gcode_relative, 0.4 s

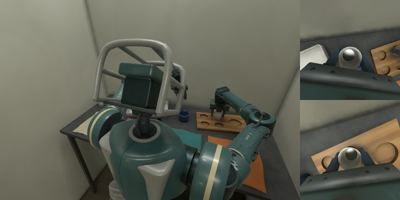R 660 -150 45, 33 4 -94, 13 -99 1, 57. L 649 109 128, 40 -8 -91, -20 -98 -1, 57. Base. Camera -251 -219 635, 72 49 -49, 53 -84 -6

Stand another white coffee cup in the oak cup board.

T1 G91 G1 X0.5 Y0.2 Z-1.9 A0.0 B0.0 C0.0 S80.2
T2 G91 G1 X0.0 Y0.0 Z0.0 A0.0 B0.0 C0.0 S54.7
